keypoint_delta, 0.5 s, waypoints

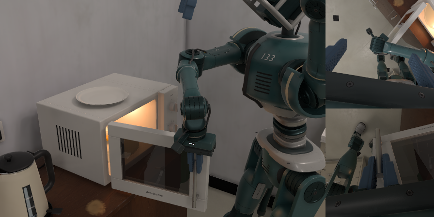R 96 566 903, 7 99 16, -92 0 39, 12. L 53 110 863, -25 97 -3, -4 2 100, 110. Camera 712, 0 38 92, 100 0 0

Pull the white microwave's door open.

R503499499517499488486501502 L503499499500500501500500501
